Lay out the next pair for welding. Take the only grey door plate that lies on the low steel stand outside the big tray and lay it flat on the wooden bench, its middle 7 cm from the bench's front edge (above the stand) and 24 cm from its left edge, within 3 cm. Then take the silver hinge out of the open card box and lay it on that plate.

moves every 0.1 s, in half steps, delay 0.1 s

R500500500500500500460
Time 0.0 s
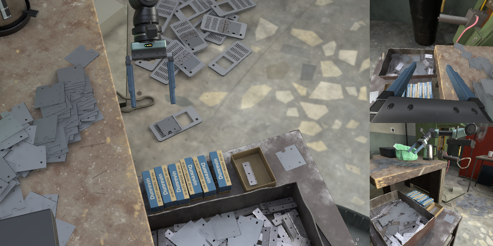C554 R477782463509559420401497487080e529737563

R516512504502500500500
R540530512504498501500
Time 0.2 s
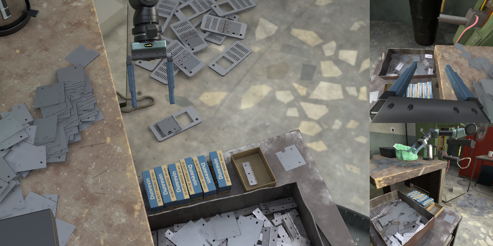C554 R478783464509559420401497487061e529736564

R561546521507496502500
R575556526511494503500
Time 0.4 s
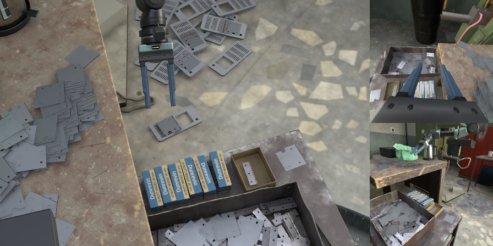C554 R483786465509561421401497486041e531735565

R581562527513494503500
R581562527513494503500
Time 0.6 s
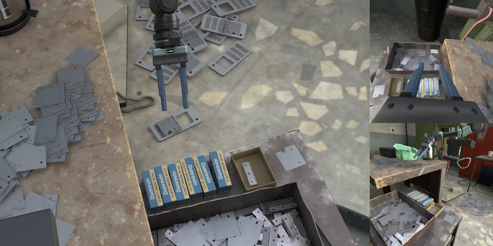C554 R491793468510564424401496484040e534731568

R582562529515494502500
R582562529515494502500
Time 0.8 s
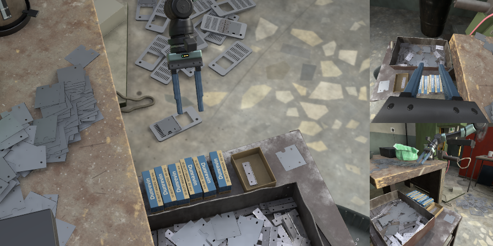C554 R501800471511568428402496481040e537728570

R582562529516492504500
R582562529517492504500
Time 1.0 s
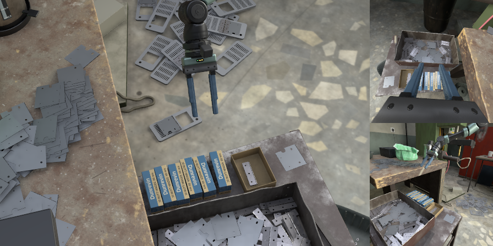C554 R510807474512572432402496479040e540725571

R584562528517492504500
R582562529517492504500
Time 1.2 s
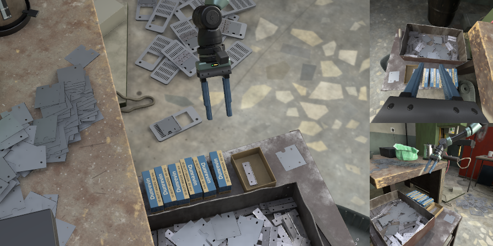C554 R519814477513577438403496476040e544723570

R582562529517492504500
R582562529517492504500
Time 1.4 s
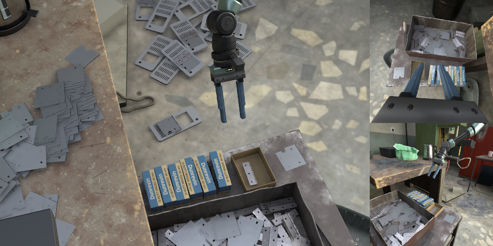C554 R530822481514582445404497472040e549720566

R582560529517492504500
R580560529515492502500
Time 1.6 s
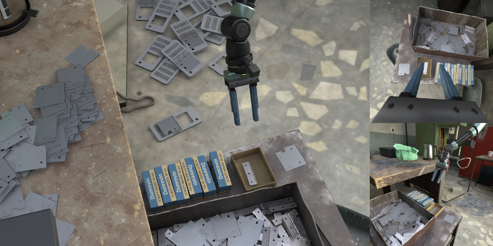C554 R537828483514585449405497469040e550720565

R580562529515492502500
R580560529515494502500
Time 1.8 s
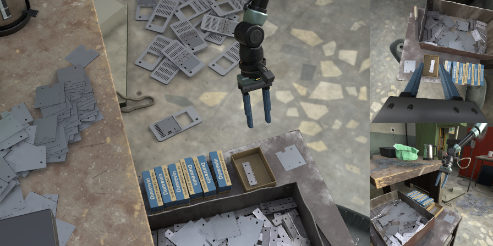C554 R546834487514588454406498466040e553719561

R582560529513494503500
R582560529513494503500
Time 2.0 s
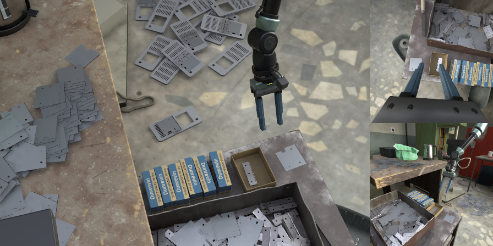C554 R558843490514591460407499463040e556720553

R570552525511494503500
R559542520509496502500
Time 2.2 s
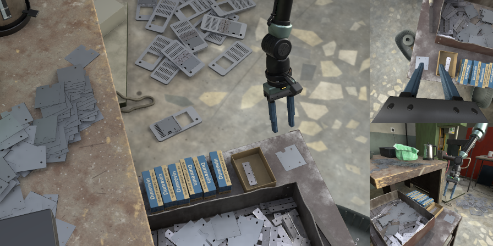C554 R564848493514592464408499462040e557721550

R538528513
R516510506
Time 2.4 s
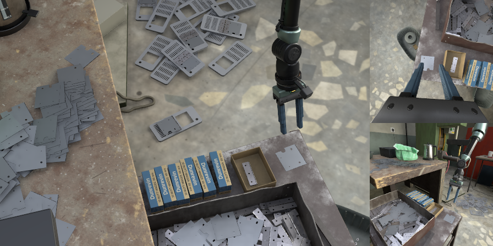C554 R570852495514593467408499461040e556723544

hold
hold
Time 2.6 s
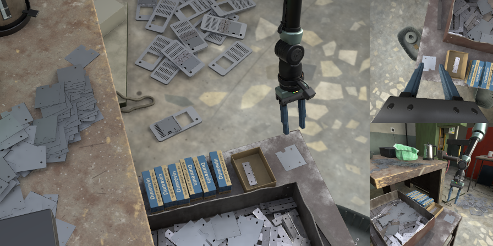C554 R571852495514593467408500461040e556723543

hold
R500506500
R500518500e498518500
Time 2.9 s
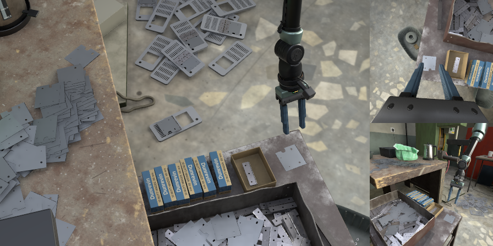C554 R571852495514593467408500461040e556723544

R500532500e500532502
R500542500e500544500
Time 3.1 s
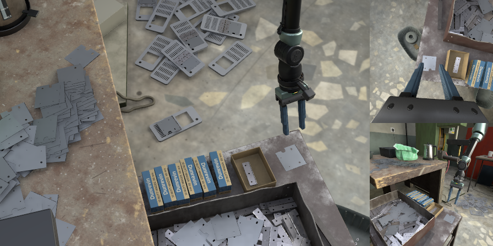C554 R571854495514593467408500461040e556725543

R502552500e493550496
R500548498e495548497
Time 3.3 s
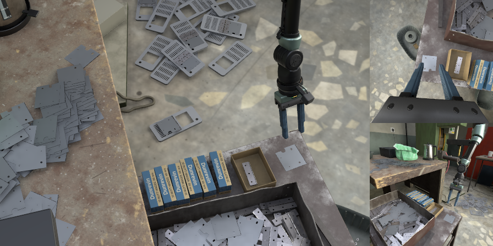C554 R571861495514593467408500461040e555733543

R498542500e500542500
R500540502e500540500
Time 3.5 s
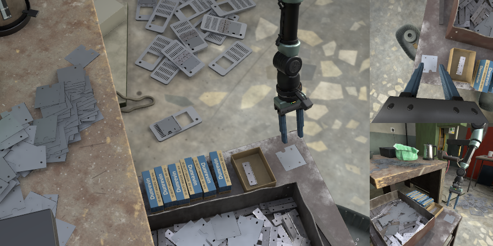C554 R571865495514593467408500461040e555735543

R500538500e500538500
R500538500e500538500
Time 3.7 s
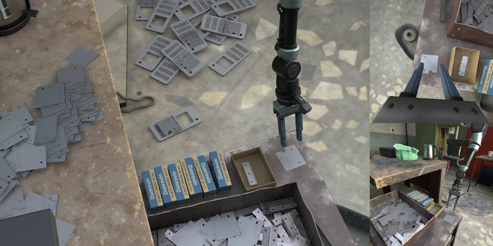C554 R571869495514593467408500461040e555740543

R500538500e500538500
R500532500e505532503
